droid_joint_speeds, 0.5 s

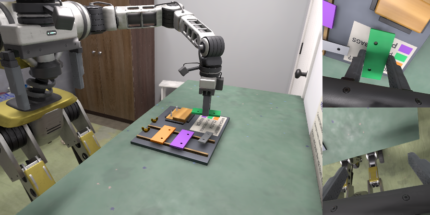R joints 115 57 -94 122 -69 97 -114, 347 -207 244, 0 0 -100, 0 -100 0, 110. L joints 95 41 -110 85 -84 74 55, 507 234 67, 0 0 -100, -22 98 0, 39. Torso joints 375. Base. Camera 723 -470 397, -44 80 -41, 87 49 0

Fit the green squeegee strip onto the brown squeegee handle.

[0.00, 0.00, 0.00, 0.00, -0.01, 0.00, 0.00, 0.00, 0.12, 0.32, -0.12, 0.63, -0.12, -0.05, 2.14, 0.67, 0.002, 0.000, 0.000, 0.000]
